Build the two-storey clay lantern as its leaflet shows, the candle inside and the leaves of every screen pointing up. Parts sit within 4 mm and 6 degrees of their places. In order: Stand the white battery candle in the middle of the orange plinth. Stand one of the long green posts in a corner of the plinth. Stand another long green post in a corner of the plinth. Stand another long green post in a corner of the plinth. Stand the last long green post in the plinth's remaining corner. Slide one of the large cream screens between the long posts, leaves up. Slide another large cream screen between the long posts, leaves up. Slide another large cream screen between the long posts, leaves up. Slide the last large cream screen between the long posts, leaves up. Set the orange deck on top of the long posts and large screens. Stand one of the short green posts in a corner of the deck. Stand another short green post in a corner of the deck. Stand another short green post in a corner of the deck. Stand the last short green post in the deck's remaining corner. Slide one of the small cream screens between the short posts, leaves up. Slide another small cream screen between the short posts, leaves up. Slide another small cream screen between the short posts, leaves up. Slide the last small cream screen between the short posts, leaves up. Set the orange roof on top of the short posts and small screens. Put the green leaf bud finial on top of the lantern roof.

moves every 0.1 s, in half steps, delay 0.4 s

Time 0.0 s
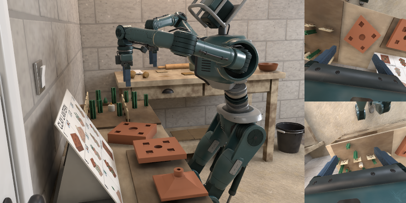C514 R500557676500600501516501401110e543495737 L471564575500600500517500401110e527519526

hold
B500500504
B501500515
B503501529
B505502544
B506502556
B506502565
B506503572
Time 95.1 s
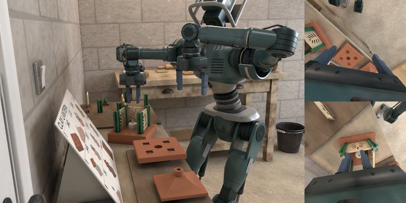C514 R475586581499600500597501478031e463537652 L535564526500600500564500423110e603519495

R439500590501492501500e523500582
R439500590500492500500e527498578
R439500590500490500500e529500571
R437500592501490501500e532504568
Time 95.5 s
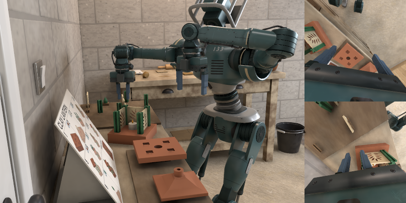C514 R462586600499600500599501484031e464538673 L534564526500600500564500423110e603519496

R437498592501492501500
R438500593501492501500
R440500592501490501500
R439500590501490501500
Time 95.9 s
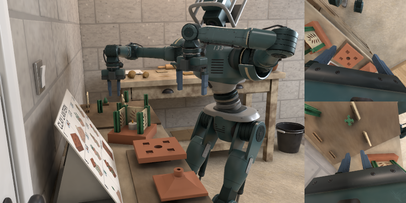C514 R449586620499600500600501491031e470538690 L535564526500600500564500423110e603519496

R437498592500492500500
R439500590500492500500
R437500592501492501500
R439500590501490501500
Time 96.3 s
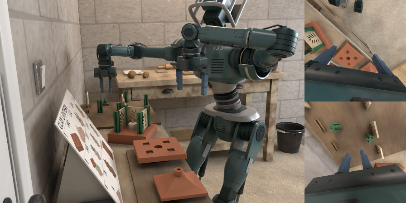C514 R436586639499600500600501498031e476539701 L535564526500600500564500423110e603519495

R437498592501490501500
R439500590501492501500
R438502593501492501500
R439508590501490501500
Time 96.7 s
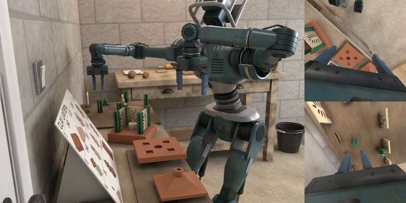C514 R423586659499600500600501504031e480540706 L535564526500600500564500423110e603519495

R439516587501490501500
R448524574501492501500e479496473 Le500500500
R463530555501494501500
R477526531
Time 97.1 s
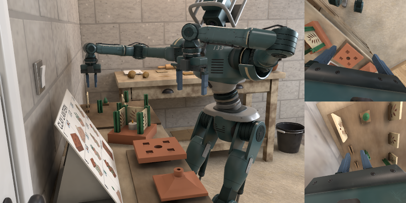C514 R411586678500600500599500510031e481540706 L535564526500600500564500423110e603519495

R488524514
R494516503
R499510499
R500506500
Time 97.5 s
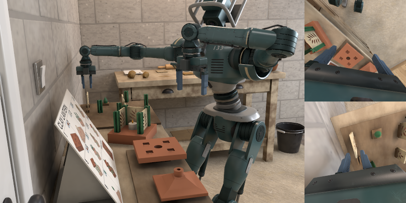C514 R402591692500600500599500516031e477540702 L535564526500600500564500423110e603519496

hold
hold
hold
R501506499
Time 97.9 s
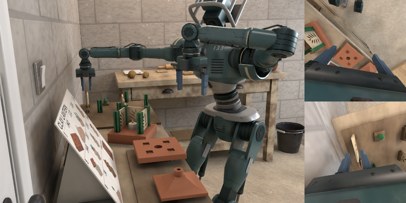C514 R401594693499600501599501516031e476540700 L535564526500600500564500423110e603519496

R501516499
R500528500
R500536500
R500534500
R500526500
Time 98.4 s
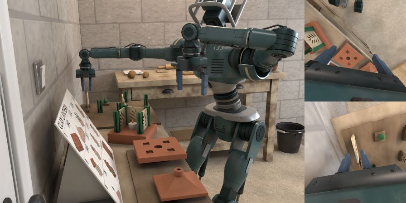C514 R401595693499600501599501516031e476541701 L535564525500600500564500423110e603519495

R500516500
R500508500
hold
hold
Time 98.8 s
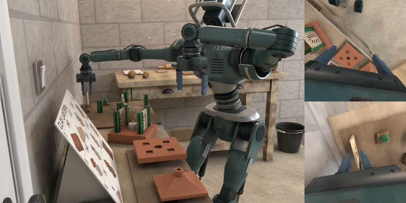C514 R401602693499600501599501516031e476542700 L535564526500600500564500423110e603519495

R500500500500500500476
hold
hold
hold
hold
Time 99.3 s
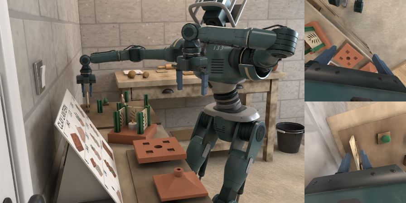C514 R401604693499600501599501516031e476543700 L535564526500600500564500423110e603519495

hold
R500500500500500500497
hold
R500498500
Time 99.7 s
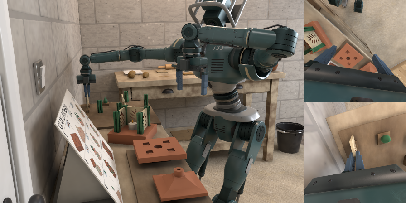C514 R401604693499600501599501516006e476543700 L535564526500600500564500423110e603519495

R500484500500500500505
R501464499500498500500
R503434492500492500500
R508414482500486500500
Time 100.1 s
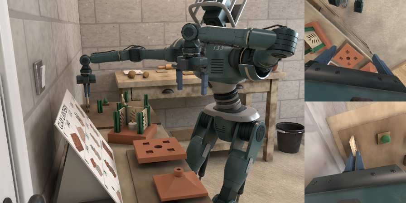C514 R401604693499600501599501516005e476543700 L535564526500600500564500423110e603519495

R519406464500482500500
R530412446500480500500
R538424428500480500500
R541436417501480499500
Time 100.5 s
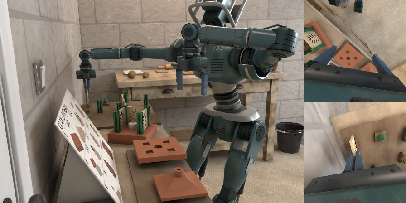C514 R401594692499600501598501519006e476541701 L534564526500600500564500423110e603519495

R546450410501478499500
R547460406499478499500e495490491
R550468404499478499500e492488488
R550472404500478497500e488488481
